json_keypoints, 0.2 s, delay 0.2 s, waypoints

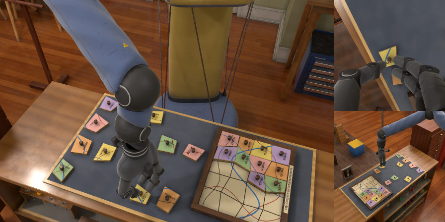R 898 -258 868, 0 0 -100, -69 72 1, 13, tips 0 -18 177, 15 17 178, -15 17 178. Base. Camera 1330 -194 1646, -68 1 -74, 1 100 0
{"arm": {"points": [898.7, -258.0, 988.1, 909.5, -269.4, 868.0, 886.9, -245.7, 868.2], "thumb": [0.0, -18.2, 176.6], "index": [15.2, 16.8, 177.9], "middle": [-15.2, 17.1, 178.2]}, "base": [0.0, 0.0, 0.000]}

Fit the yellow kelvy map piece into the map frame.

{"arm": {"points": [899.0, -258.4, 986.8, 909.7, -270.0, 866.8, 887.5, -246.6, 866.9], "thumb": [0.0, -19.1, 176.2], "index": [15.2, 16.2, 177.4], "middle": [-15.2, 17.4, 177.8]}}
